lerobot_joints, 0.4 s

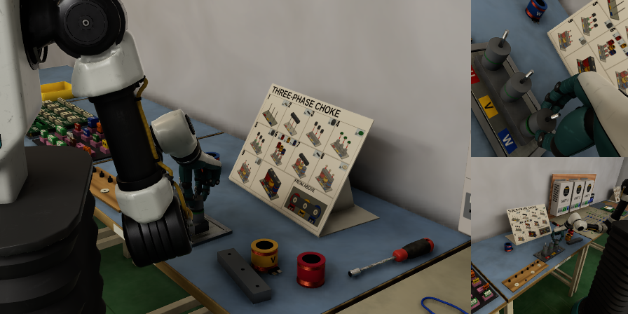R joints -7 13 110 -9 -72 36, 403 -342 84, 1 -2 -100, 86 -52 2, 25, tips 15 26 124, 23 66 125, 7 65 125, -10 43 56, -22 42 51. Torso joints 447. Base. Camera -873 -275 663, 93 -11 -35, -13 -99 -1
{"j1.pos": -6.6, "j2.pos": 13.0, "j3.pos": 110.2, "j4.pos": -9.4, "j5.pos": -72.0, "j6.pos": 36.5, "grip.pos": 26, "thumb_x.pos": 14.8, "thumb_y.pos": 25.6, "thumb_z.pos": 123.8, "index_x.pos": 23.2, "index_y.pos": 66.4, "index_z.pos": 125.1, "middle_x.pos": 6.8, "middle_y.pos": 65.2, "middle_z.pos": 125.3, "ring_x.pos": -10.2, "ring_y.pos": 42.8, "ring_z.pos": 55.8, "little_x.pos": -21.9, "little_y.pos": 41.8, "little_z.pos": 51.1, "t1.pos": 446.5, "forward.pos": 0.0, "left.pos": 0.0, "turn_left.pos": 0.0}

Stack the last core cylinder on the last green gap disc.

{"j1.pos": -6.7, "j2.pos": 12.8, "j3.pos": 109.2, "j4.pos": -9.6, "j5.pos": -70.8, "j6.pos": 36.7, "grip.pos": 11, "thumb_x.pos": 16.2, "thumb_y.pos": 41.8, "thumb_z.pos": 119.6, "index_x.pos": 21.8, "index_y.pos": 57.2, "index_z.pos": 122.4, "middle_x.pos": 6.6, "middle_y.pos": 57.8, "middle_z.pos": 122.5, "ring_x.pos": -10.3, "ring_y.pos": 43.0, "ring_z.pos": 55.3, "little_x.pos": -21.3, "little_y.pos": 41.4, "little_z.pos": 51.2, "t1.pos": 446.5, "forward.pos": 0.1, "left.pos": 0.1, "turn_left.pos": 0.0}
